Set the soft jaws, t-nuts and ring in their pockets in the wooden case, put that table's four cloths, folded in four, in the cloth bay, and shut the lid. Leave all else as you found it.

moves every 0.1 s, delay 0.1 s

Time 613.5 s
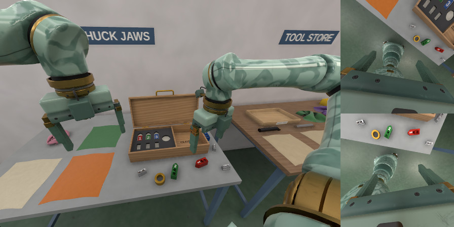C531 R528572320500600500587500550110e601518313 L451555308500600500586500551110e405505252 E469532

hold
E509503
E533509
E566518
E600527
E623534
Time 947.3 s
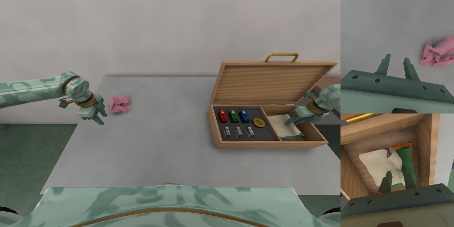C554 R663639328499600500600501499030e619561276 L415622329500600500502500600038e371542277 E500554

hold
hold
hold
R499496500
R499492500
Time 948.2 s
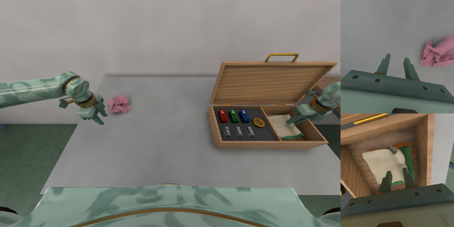C554 R663635328500600500600500499030e622559273 L415622329500600500502500600038e371542277 E500554

R498481499
R496480499
R496480498
R495481499500500500500
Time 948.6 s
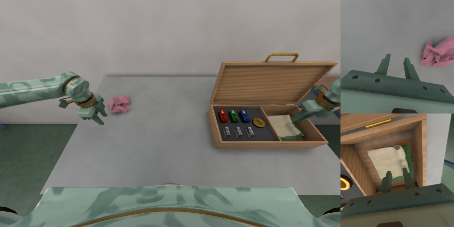C554 R662627328500600500600500499030e626555268 L415622329500600500502500600038e371542277 E500554

R495483499
R496487499
R498492498500500500500
hold
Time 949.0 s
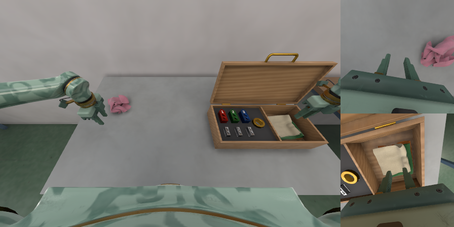C554 R661620328500600500600500499030e628552264 L415622329500600500502500600038e371542277 E500554

hold
hold
hold
R490499500500499500500 L501500502
R479498499500498500500 L502501505500501500500
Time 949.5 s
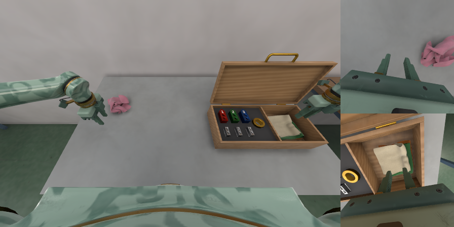C554 R660619328500600500600500499030e629551263 L415622329500600500502500600038e372542278 E500554

R470497497500497500500e507491483 L504503508500502500500
R464496496500497501497 L505503510500502500500
R459495495500496501500 L505503512500503500500
R455496495500496501500 L505504513500503500497
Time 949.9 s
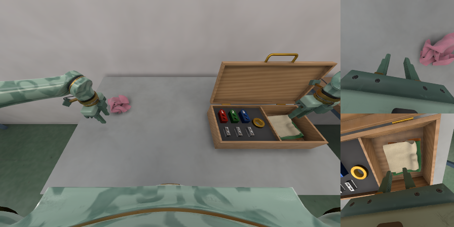C554 R649618328501600500600499502027e631549258 L416624332500600500504500600038e374542281 E500554

R452496495500495501500 L506504513501503500500
R451496496499495501500 L506504513501503500500
R450495495499495501500 L505504513500503500500
R449495496499495501497 L506504514500503500500
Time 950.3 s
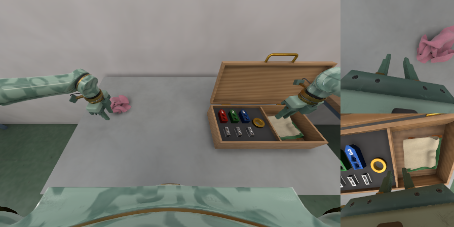C554 R627616326500600501600500510027e632548255 L419626338500600500509500600035e378544286 E500554

R450495496500494501500 L506504514500503500500
R452496496501493501500 L506504513500503500500
R452496496502489502500 L506504513501503500500
R452496497503485503500 L506504513501503500500
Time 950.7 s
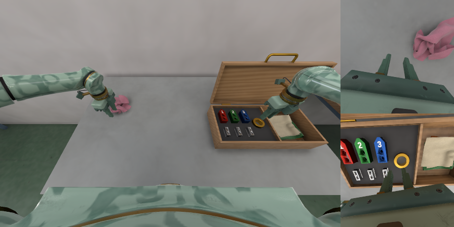C554 R607615325500600502598500519024e631548257 L422628344500600499513501599035e383545291 E500554

R452496497504484503500 L505504514
R453496497504483503500e496501511 L506504514500502499500
R453496497504483503500 L506504513500503499500
R453496498504483503500 L505504512501503500500
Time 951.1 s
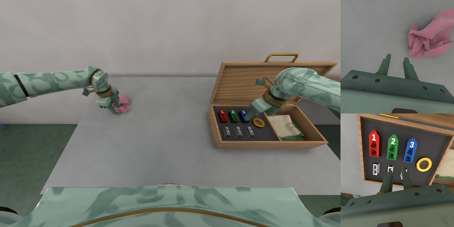C554 R586613324495600507591501542024e630549262 L424629350500600499517501599035e388547295 E500554

R453496497504483503500 L504504511501503500500
R453496497505483503500 L504505511500503500500
R454496497505484503500 L503506511500502500500
R456497498504484503500 L503506510500502500500
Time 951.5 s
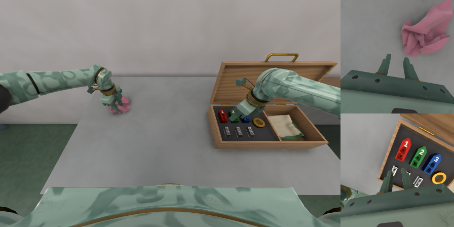C554 R567611323489599512577501563024e625553269 L426632355501600500521500598035e393549298 E500554

R459497498504484505500 L502505510501502500500
R462497499505485508500 L503505511501503500500
R467498499505487510500 L503505510
R471498500505488511500 L504505510500502500500
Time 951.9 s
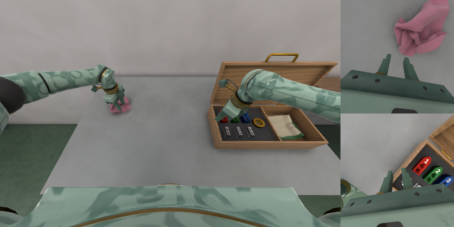C554 R551610323481597514563501577024e622555274 L427634359501600500524500597035e396550300 E500554

R474499500505488512500 L503505510500503500500
R475499500505488513500 L503505510500503500500
R475499500505488513500 L502505509
R475498501505488512500 L501506508501502501500
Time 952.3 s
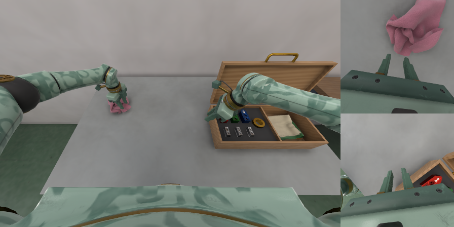C554 R538610324460590516546505589024e620561274 L428636364501600499528500596035e403553303 E500554

R475498500505488512500 L501506506
R475498500505488513500 L500506504
R476498499505489513500 L500506503
R477498499505489512500 L499506502
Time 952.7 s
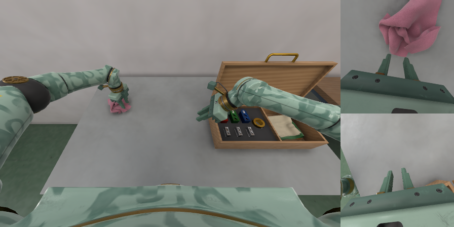C554 R529610324444582514531505595024e619564274 L429639366500600500529500596035e405555304 E500554

R479498500505489511500 L499506501
R480498500504490510500 L499505501
R484498499503493508500 L499504501
R488498499503495506500 L500503501
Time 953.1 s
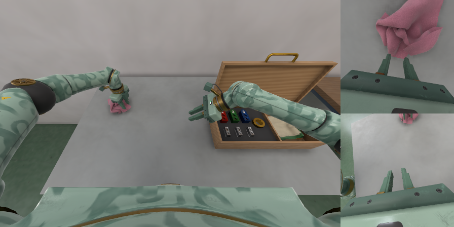C554 R519609324429570509513501599024e615571275 L428642367500600500529500596035e407557305 E500554

R493499499502497503500
hold
hold
hold
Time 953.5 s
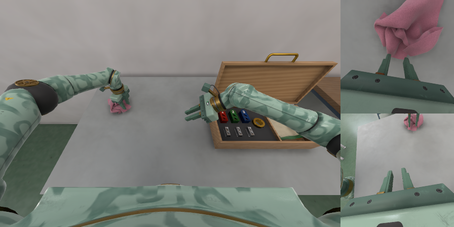C554 R516609324426567507510500600024e614572275 L428642367500600500529500596035e408558305 E500554

L499509500500502499500
L499517500500503499500
L499518499
L500512499
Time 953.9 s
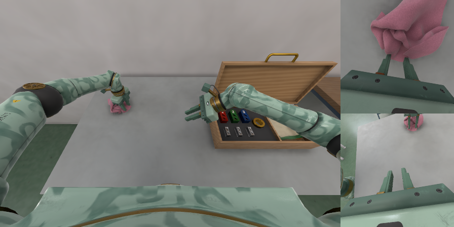C554 R516609324426567507510500600024e614572275 L428647367501600500532500595035e410560305 E500554

L500508500
L500506500500500500497
L500505499500500500509
hold
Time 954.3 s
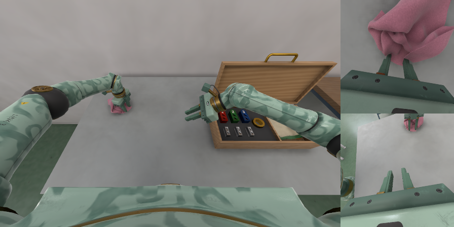C554 R516609324426567508510500600024e614572276 L428650368500600500531500595032e412563305 E500554

L500505499500501500494
L500505499
hold
hold
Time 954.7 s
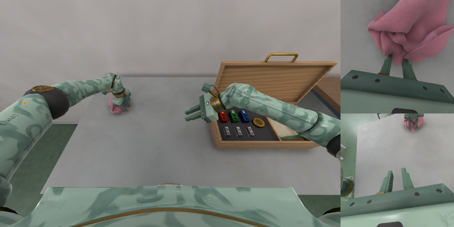C554 R516609324426567508510500600024e614572276 L428650368500600500532500595028e412563305 E500554

L500505499500500500495
hold
hold
hold
L500505499500500500493
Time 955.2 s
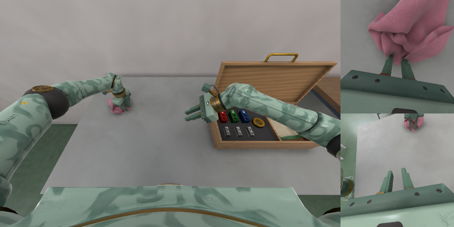C554 R516609324426567508510500600024e614572276 L428649368500600500532500595023e412563305 E500554

hold
hold
hold
L499505499500500499494
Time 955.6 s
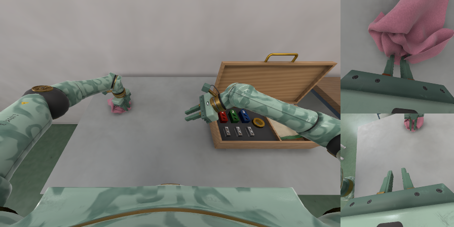C554 R516609324426567508510500600024e614572276 L428649368500600500532500595017e412563305 E500554

hold
hold
hold
L500505499499500500494
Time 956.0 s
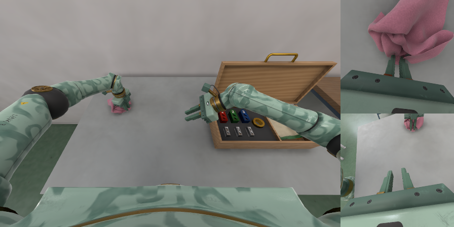C554 R516609324426567508510500600024e614572276 L428649368501600500532500595012e412563305 E500554

L500505499500500500494
L500505498500500500500
hold
hold
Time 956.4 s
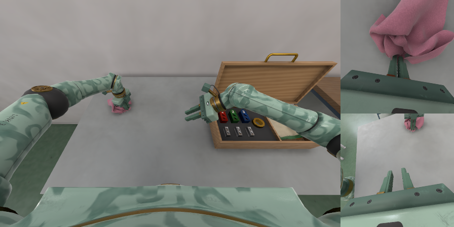C554 R516609324426567508510500600024e614572276 L428649368500600500532500595004e412563305 E500554

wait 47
L499502499
L499498499
L500494499
L500489499500500500495
L500485499
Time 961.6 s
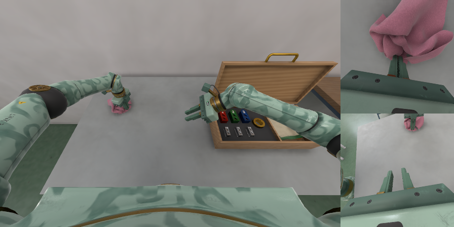C554 R516609324426567507510500600024e614572275 L428648367500600500532500595003e410561305 E500554

L499482499
L499483499500499500500
hold
hold
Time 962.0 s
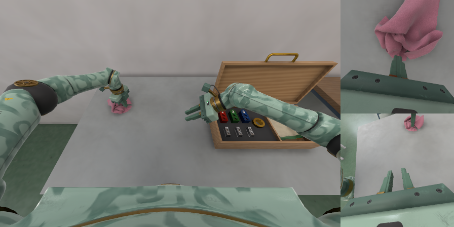C554 R516609324426567508510500600024e614572275 L428642367500600500532500595000e407557304 E500554

hold
L500499500500500500540
L500499499500500500540
L500499499500500500535
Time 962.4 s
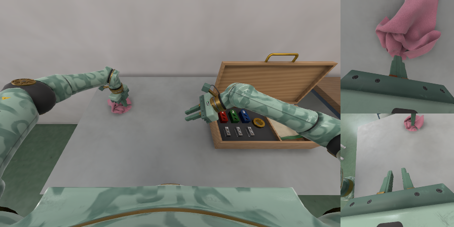C554 R516609324426567507510500600024e614572275 L428641367500600500531500595024e407557304 E500554

hold
L500500500
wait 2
L500501500
L502506500500498500500
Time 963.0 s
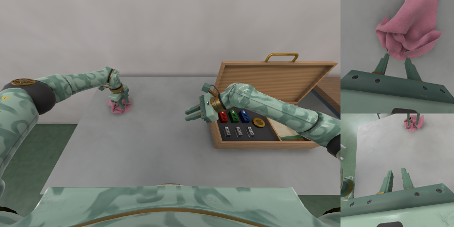C554 R516609324426567508510500600024e614572275 L428641367500600500531500595044e407557305 E500554

L505512501500496500500
L506515501500496500500
L505514501500496500500
L502511500
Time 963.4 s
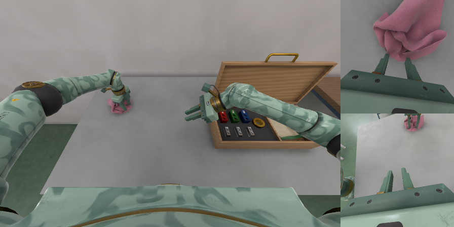C554 R516609324426567508510500600024e614572275 L429646368500600500528500596044e410560305 E500554

L501509500
L500506500
L500505500
hold
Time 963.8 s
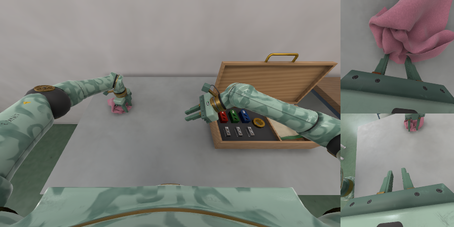C554 R516609324426567508510500600024e614572276 L430649368500600500525500597044e414563305 E500554

hold
L500503499500500500493
hold
hold
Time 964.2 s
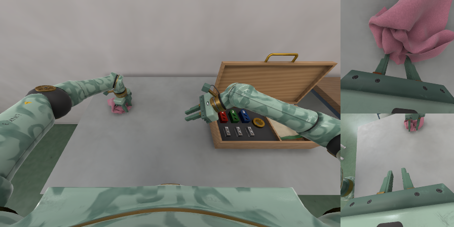C554 R516609324426567508510500600024e614572276 L430650368500600500525500597038e414563305 E500554

hold
L500503499500500500495
hold
hold
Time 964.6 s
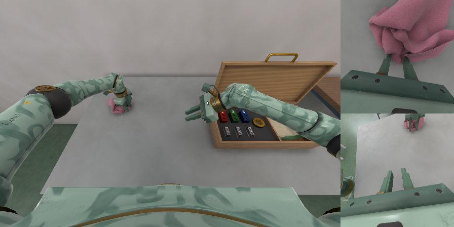C554 R516609324426567508510500600024e614572276 L430649368500600500525500597033e413563305 E500554

hold
L500503500500500500494
hold
L500503499
hold
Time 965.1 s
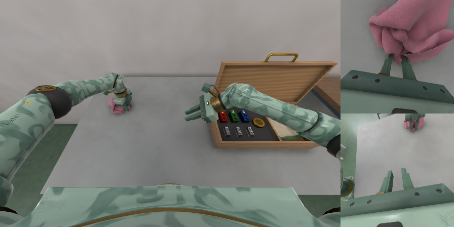C554 R516609324426567508510500600024e614572276 L430649368500600500525500597027e414563306 E500554

L500503499500500500495
hold
hold
hold
L500503499500501500494
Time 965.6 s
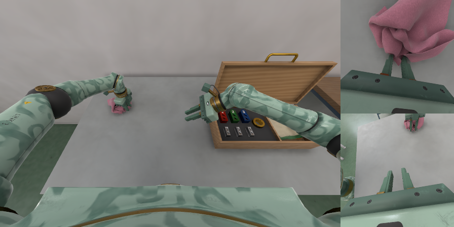C554 R516609324426567508510500600024e614572276 L430649368499600500525500597022e414563306 E500554

hold
hold
hold
L499503499500500499495
hold
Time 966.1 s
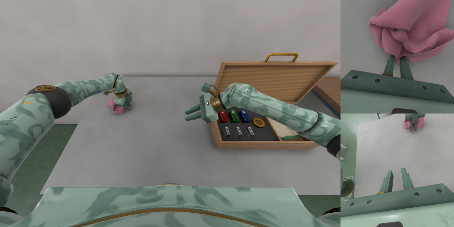C554 R516609324426567508510500600024e614572276 L430649368499600500526500597017e414563306 E500554

hold
hold
L500503499500500500494
L500503499500500500494
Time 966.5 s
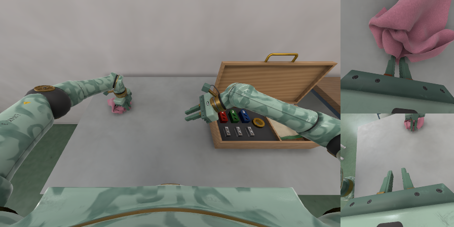C554 R516609324426567508510500600024e614572276 L430649368500600500526500597004e413563305 E500554

hold
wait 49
L500500499
L500496499
L500492500500500500495
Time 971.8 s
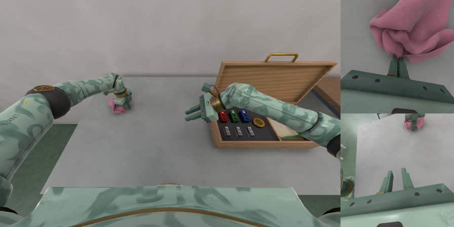C554 R516609324426567508510500600024e614572276 L430649368500600500526500597003e413563305 E500554

L499487500
L499484499
L499481499
L499479499500499500500
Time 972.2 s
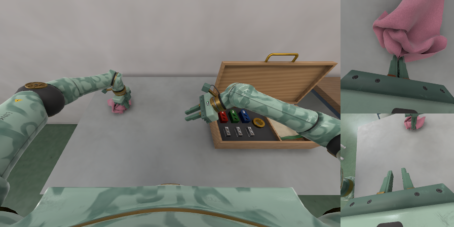C554 R516609324426567508510500600024e614572275 L430644368500600501526499597002e409558305 E500554

L498476499500498500500
L498473498499497500500
L498472497499497500500
L499471498500497500500
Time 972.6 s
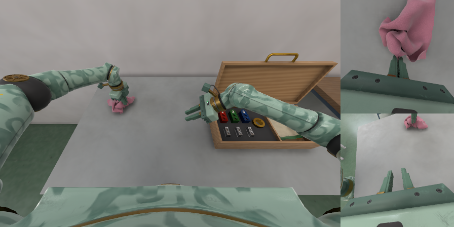C554 R516609324426567507510500600024e614572275 L429634368500600500522500597002e404551305 E500554

L499471498500497500500
L499469497499495500500
L499468495499492500500
L500468494500490500500
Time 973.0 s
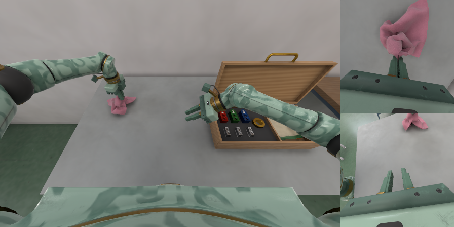C554 R516609324426567507510500600024e614572275 L429623367500600500518500598002e401545304 E500554

L500467494500489500500
L501466493500488500500
L502466493499487500500
L503467492499487500500
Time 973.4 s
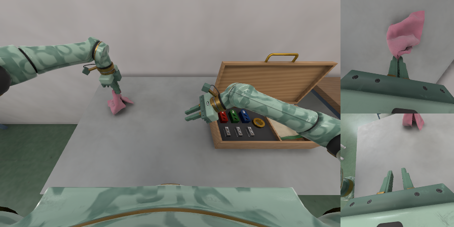C554 R516609324426567507510500600024e614572275 L429609364500600501502499600002e396537301 E500554

L504467491499486500500
L505470490500485500500
L506472489500483500500
L508473489500483500500
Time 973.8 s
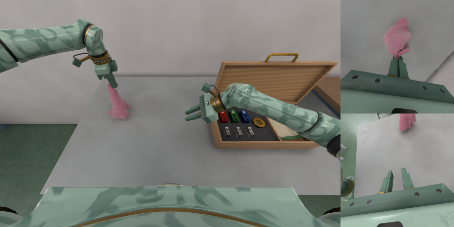C554 R516609324426567507510500600024e614572275 L430595361500600501481499598002e394530299 E500554

L509474488499483500500
L509475488499482500500
L509475488500482500500
L509475487500482500500
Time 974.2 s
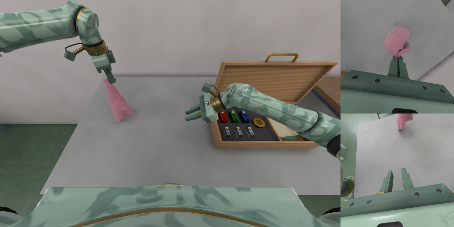C554 R516609324426567507510500600024e614572275 L434583355499600500454500589002e392524297 E500554

L509476487499483500500
L509476487499483500500
L510478487500483500500
L510480487500482500500
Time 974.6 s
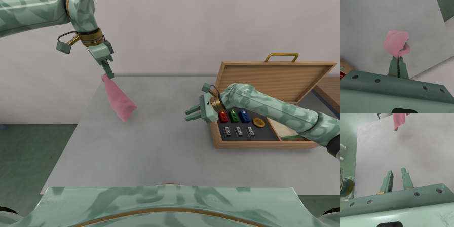C554 R516609324426567507510500600024e614572275 L438573350499600500433499574002e391519295 E500554

L511483487500482500500
L511484487500483500500
L511485487499483500500
L511485486499482500500
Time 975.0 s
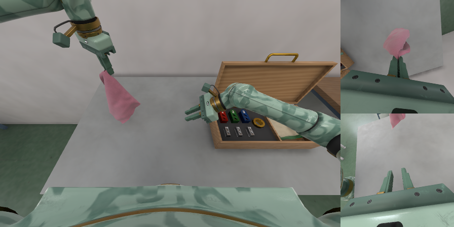C554 R516609324426567507510500600024e614572275 L443566345499600500416499555002e392516294 E500554

L511485486500482500500
L511486486500483500500
L510487487500483499500
L509487488500484499500
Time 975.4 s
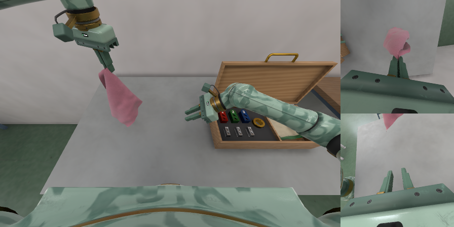C554 R516609324426567507510500600024e614572275 L447560339499600500405499531002e392514294 E500554

L508488489500486500500
L507490491499489500500
L506493493499492500500
L503496496500495500500
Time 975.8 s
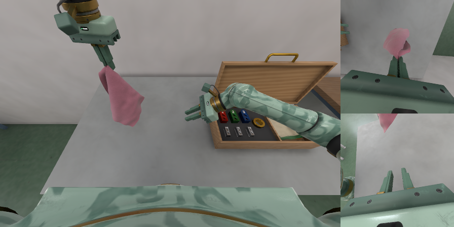C554 R516609324426567508510500600024e614572276 L450556335500600500401500513002e393512294 E500554

L501498498
L500499499500500500500
hold
hold
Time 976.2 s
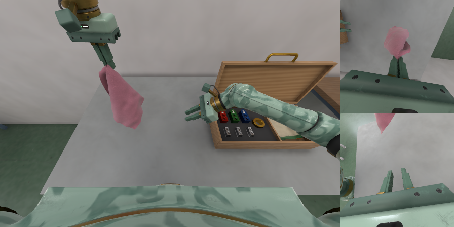C554 R516609324426567508510500600024e614572275 L451555334500600500400500510002e393512294 E500554

hold
hold
hold
hold
